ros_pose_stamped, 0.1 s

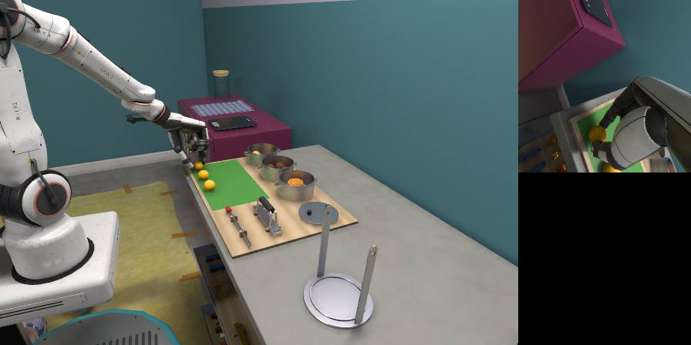R 445 321 43, 23 -25 -94, 80 60 4, 11, tips 21 44 176, 22 90 178, 9 62 94, -14 58 84, -30 58 76. Base. Camera 348 -704 508, 27 85 -45, 95 -30 0
pose: {position: {x: 0.4452, y: 0.3215, z: 0.0432}, orientation: {x: 0.444, y: 0.879, z: -0.061, w: 0.162}}
gripper: {position: 0.0112}
thumb: {thumb_x: 0.0214, thumb_y: 0.0437, thumb_z: 0.1763}
index: {index_x: 0.0220, index_y: 0.0900, index_z: 0.1782}
middle: {middle_x: 0.0093, middle_y: 0.0624, middle_z: 0.0944}
ring: {ring_x: -0.0139, ring_y: 0.0581, ring_z: 0.0840}
little: {little_x: -0.0305, little_y: 0.0583, little_z: 0.0759}
base: {forward: 0.0000, left: 0.0000, turn_left: 0.000}

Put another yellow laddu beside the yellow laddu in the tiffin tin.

pose: {position: {x: 0.4455, y: 0.3218, z: 0.0609}, orientation: {x: 0.444, y: 0.879, z: -0.061, w: 0.161}}
gripper: {position: 0.0000}
thumb: {thumb_x: 0.0215, thumb_y: 0.0501, thumb_z: 0.1747}
index: {index_x: 0.0228, index_y: 0.0833, index_z: 0.1766}
middle: {middle_x: 0.0093, middle_y: 0.0635, middle_z: 0.0913}
ring: {ring_x: -0.0149, ring_y: 0.0602, ring_z: 0.0820}
little: {little_x: -0.0305, little_y: 0.0584, little_z: 0.0739}
